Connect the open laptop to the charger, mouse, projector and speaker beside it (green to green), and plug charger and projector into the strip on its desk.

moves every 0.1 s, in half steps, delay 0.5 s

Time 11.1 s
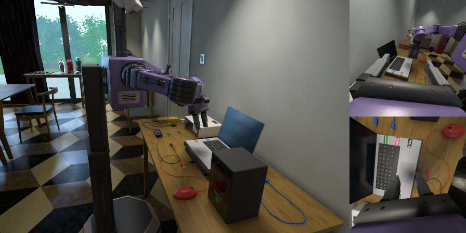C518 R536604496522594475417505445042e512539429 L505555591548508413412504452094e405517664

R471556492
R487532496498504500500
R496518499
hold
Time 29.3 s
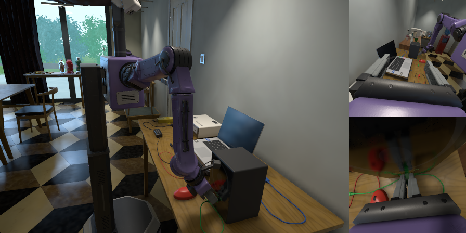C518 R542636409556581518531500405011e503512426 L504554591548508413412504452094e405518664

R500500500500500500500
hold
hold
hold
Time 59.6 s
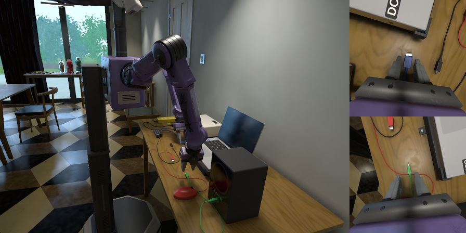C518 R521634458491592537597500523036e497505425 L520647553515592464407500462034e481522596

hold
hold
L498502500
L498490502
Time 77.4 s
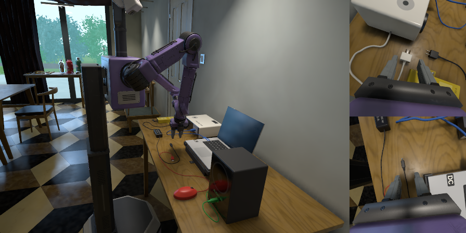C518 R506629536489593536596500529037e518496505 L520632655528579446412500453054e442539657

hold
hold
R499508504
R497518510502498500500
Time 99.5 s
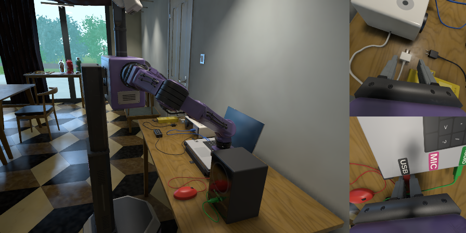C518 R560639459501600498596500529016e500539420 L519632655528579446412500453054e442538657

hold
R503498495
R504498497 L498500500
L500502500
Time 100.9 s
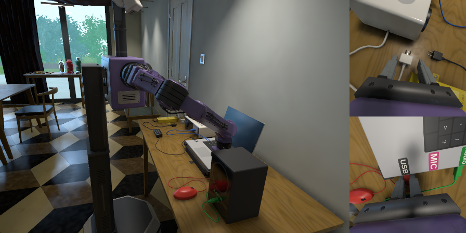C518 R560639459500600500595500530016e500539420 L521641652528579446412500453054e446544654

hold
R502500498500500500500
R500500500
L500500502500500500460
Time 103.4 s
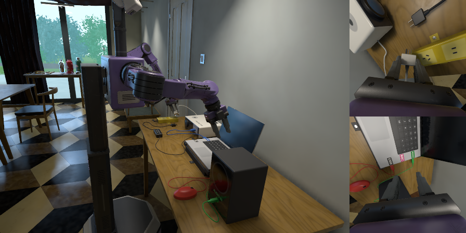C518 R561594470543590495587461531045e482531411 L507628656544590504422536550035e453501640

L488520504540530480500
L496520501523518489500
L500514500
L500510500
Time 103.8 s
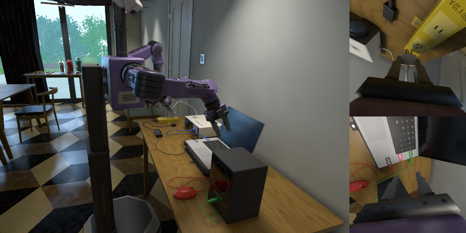C518 R562593470544590495586460531045e482529412 L500625659564574520453517587035e470506621

hold
hold
hold
hold
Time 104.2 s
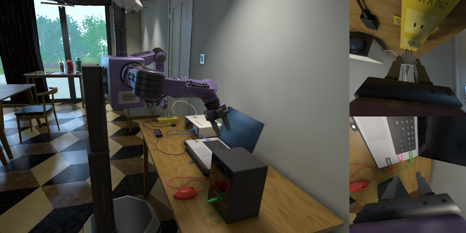C518 R562593470544590495586460531045e482529412 L499628659575562523470501595035e474516621

L500500500502500500500
L500504500506500501500
L500510498508500501500
L500512498
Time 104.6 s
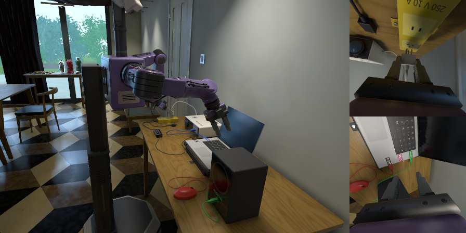C518 R562593470544590495586460531045e482529412 L498629660575562523471500596035e474517621

L500514500
L500512500
L500512500
L498512500
L498512500
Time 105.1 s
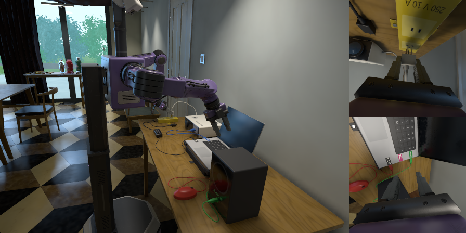C518 R562593470544590495586460531045e482529412 L498630659575561525470497596035e475518620

hold
hold
hold
hold
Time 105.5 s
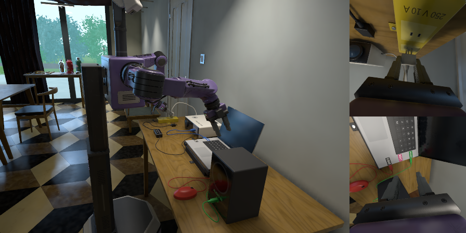C518 R562593470544590495586460531045e482529412 L499632660575561525470497595035e475520620

L500506500
L500510500
L500514500
L500516500
L500518500
L500522500
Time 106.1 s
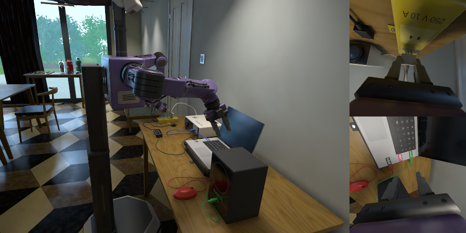C518 R562593470544590495586460531045e482529412 L499633660575561526470497595035e475521621

L500522500
L500522500
L500526500
L500530500
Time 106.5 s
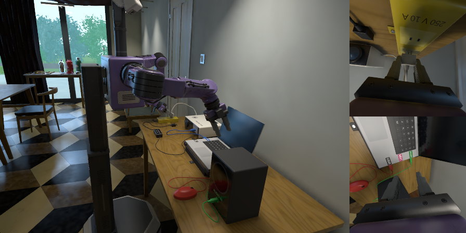C518 R562593470544590495586460531045e482529412 L499634660575560526470496595035e475523621

L500534500
L500536500
L500542500
L503506504498500502500
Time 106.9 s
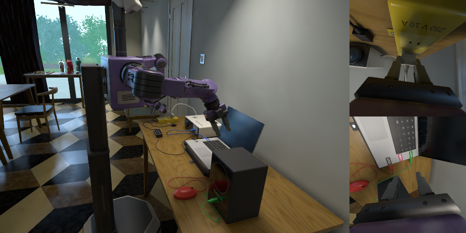C518 R561593470544590496586460531045e482529412 L498635659576559526470496595035e475524621

L503506504499500506500
hold
hold
hold
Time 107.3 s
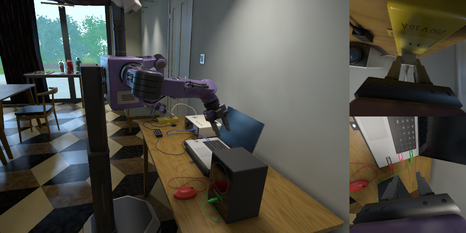C518 R561593469544590496586459531045e482529412 L498635659577558526470497595035e475526622

hold
L500500500501500504500
L500496500
hold
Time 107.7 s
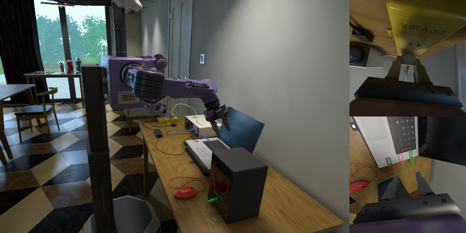C518 R562593470544590495586460531045e482529412 L499635660576559525470497595035e475524622

hold
hold
hold
L498498500
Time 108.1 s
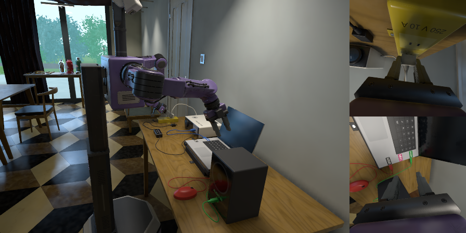C518 R562593470544590495586460531045e482529412 L499635659576560526470497595035e475524622

L498502500500500502500
L498506500
L498510500
L498516500
L498520498
L498524500
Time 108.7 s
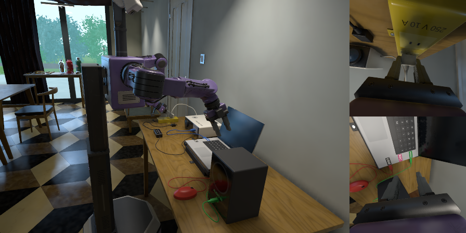C518 R562593470544590495586460531045e482529412 L499635660575561525470497595035e475523621

L498528500
L498532500
L500536500
L500540500
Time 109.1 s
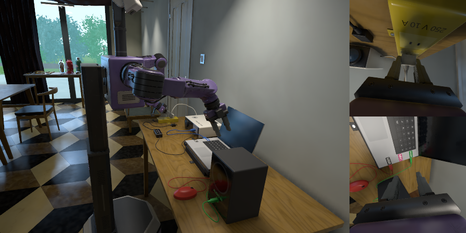C518 R562593470544590495586460531045e482529412 L499635659575561526470497595035e475524621

L500540500
L500544500
L505506505500500500500
hold
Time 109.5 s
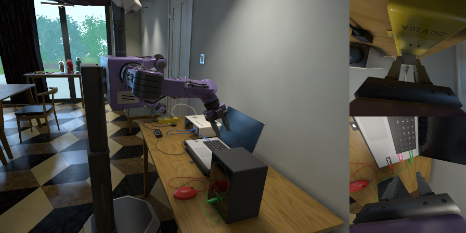C518 R561593469544590496586459531045e482529412 L499636659576559526470497595035e475525622

L505504505498500502500
hold
hold
hold
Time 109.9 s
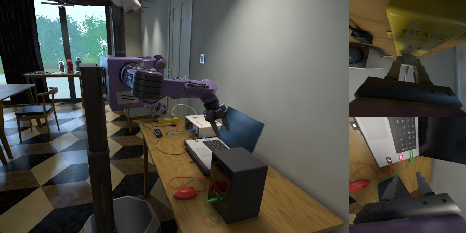C518 R561593469544590496586459531045e482529412 L498636660577558526470497595035e475527622

L503498506
L503494506
hold
hold
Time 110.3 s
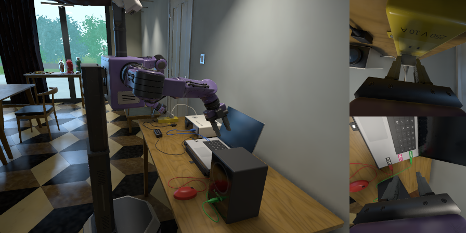C518 R561593470544590495586460531045e482529412 L499636660577559526470498595035e475526622

hold
L500500500500500500500
hold
hold
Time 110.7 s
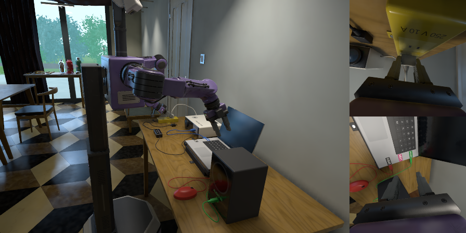C518 R562593470544590495586460531045e482529412 L499636660576560525470498595035e475525622

hold
L500500500500500500513
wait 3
L498500500
L496492501
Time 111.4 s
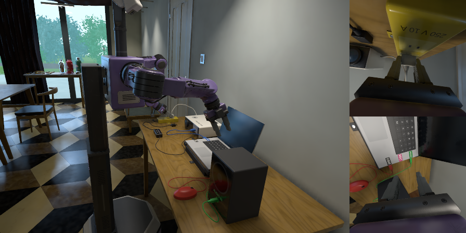C518 R562593470544590495586460531045e482529412 L499636660576560525470498595036e475525622

L490480501502500498500
L483464496508504499500
L476452487514512502500
L478448477532530510500
L485450468551552515500e512470454
L495456462570572522500e506468461
L502466457583586526503e497462480
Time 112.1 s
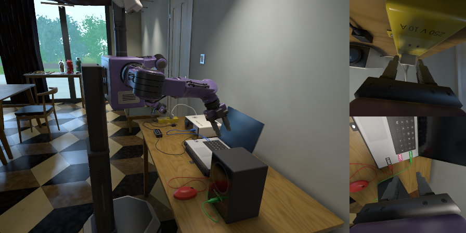C518 R562593470544590495586460531045e482529412 L498635660576560525470498595048e475523622

L506474457591592527500e492456489
L510482454593596529500e489456494
L510486454595598529500e489456492
L510490454595600531500e487454492
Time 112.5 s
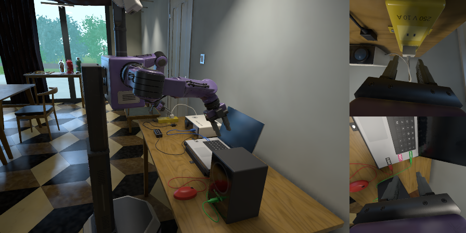C518 R562593470544590495586460531045e482529412 L495627656577559523486481597048e476518616

L508496454595600531500e485454494
L508500456595600531500e486458488
L508504456595600531500e486460488
L506508459597600530500e488464488
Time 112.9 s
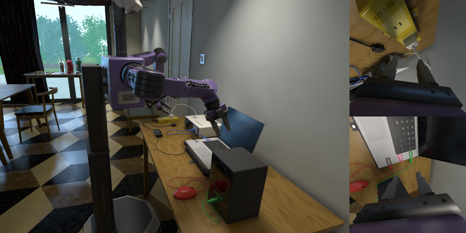C518 R562593470544590495586460531045e482530412 L496623650577562514535441573051e475512614

L506512459597600530500e493472481
L506516459595600531500e497480478
L506520461593598531500e508494456
L507526463591596529500e515506447
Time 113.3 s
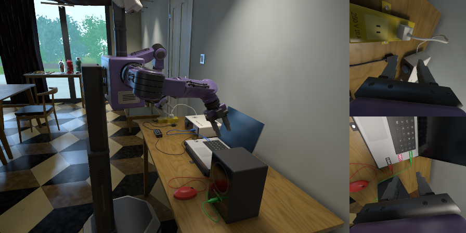C518 R562593470544590495586460531045e482529412 L497623644572568509566428519051e473507613

L506534469580584525500e522524444
L506542473566568521500e526540442
L503542481544546514500
L503538490525526508500
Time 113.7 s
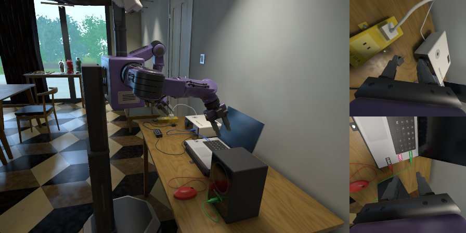C518 R562593470544590495586460531045e482529412 L498624637564576510566452442051e472502609

L499526496
L500516500
hold
hold
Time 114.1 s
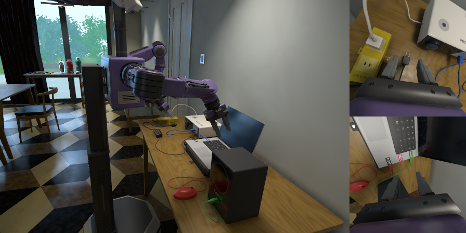C518 R562593470544590495586460531045e482529412 L499628632559579515539488409051e475504602

hold
hold
L504510501
L508520501
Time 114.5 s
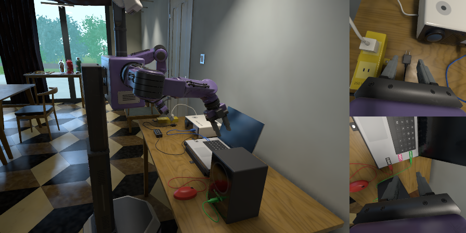C518 R562593470544590495586460531045e482529412 L499634631558580517529499404051e478510598

L515538504502500500500
L521552505
L521558505502498498500
L517556504e511554508
L510544503e507542509
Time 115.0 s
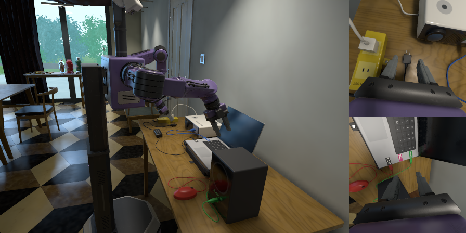C518 R562593470544590495586460531045e482529412 L500635631558580517529499404051e478511598

L504532501502500500490e505528507
hold
L500510500
L498504500500500500500
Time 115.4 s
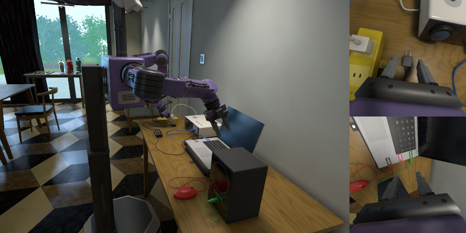C518 R562593470544590495586460531045e482529412 L503642632559579518529500404051e480517599

L498502500500500500495
hold
L498504500500500500464
hold
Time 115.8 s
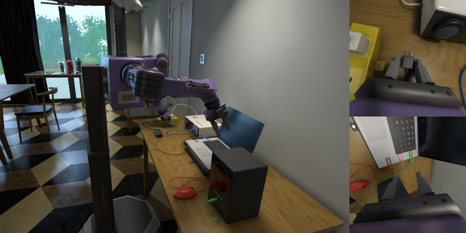C518 R562593470544590495586460531045e482529412 L504647632559579519529501404041e481523600

hold
hold
L500502500
L498490500496498501500
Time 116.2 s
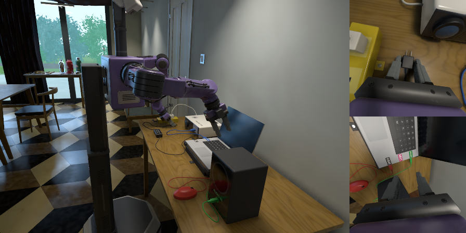C518 R562593470544590495586460531045e482529412 L503647632559579518529500404027e481523600

L496474501492492499500
L492450501483484496500
L488434502475472492500
L483434507460458488500e466424574
L480446513445444484500e456434603
L477462522434432479500e453454612
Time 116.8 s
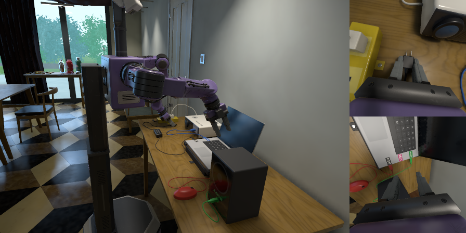C518 R562593470544590495586460531045e482529412 L503646632559579518530499405027e480522600

L475476526426426478500e446470619
L474482528424422477500e435482627
L472484528422420477500e422490634
L474482530422418477500e408494634
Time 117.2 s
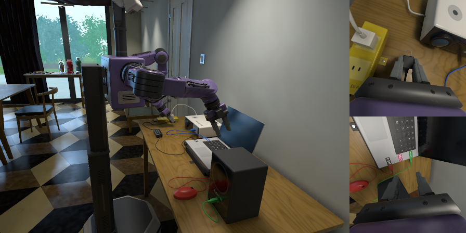C518 R562593470544590495586460531045e482529412 L501637633560579516547482414027e477511608

L472484530422418475500e397500630
L472484532422418475500e390508619
L472484532422420475500e384512608
L474482532422420477500e380516594
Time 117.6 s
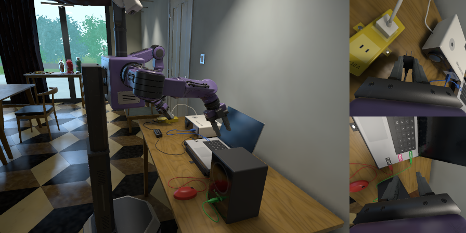C518 R562593470544590495586460531045e482530412 L497633637564576510570448452027e468508627

L472484532422420477500e375520585
L472484532422418477500e373522573
L472484532422418477500e373526561
L473484534422418475500e374528551
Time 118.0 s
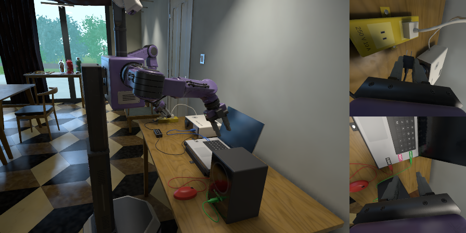C518 R562593470544590495586460531045e482530412 L493631641570571509571430509027e452508646

L472484532424420475500e376528540
L472486532424420475500e379528532
L472490530424422477500e388530522
L476502528430426478500e401540516
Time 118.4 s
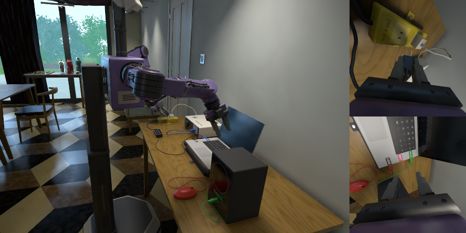C518 R562593470544590495586460531045e482529412 L489628646574566511546438563027e433511658

L481514521439436481500e417550512
L488522514454450486500e443550508
L495524509466466491500
L499520504481480495500
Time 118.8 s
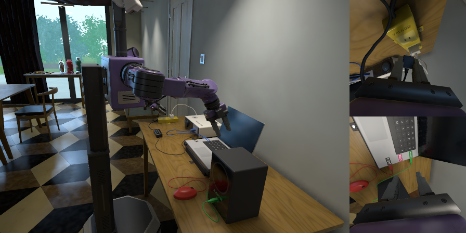C518 R562593470544590495586460531045e482529412 L485626651576562517506467594027e415515663

hold
L498508500
hold
hold
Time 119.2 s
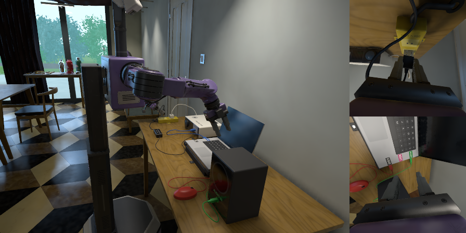C518 R562593470544590495586460531045e482529412 L482628654576561522475496597027e404522664

hold
hold
hold
L500504500
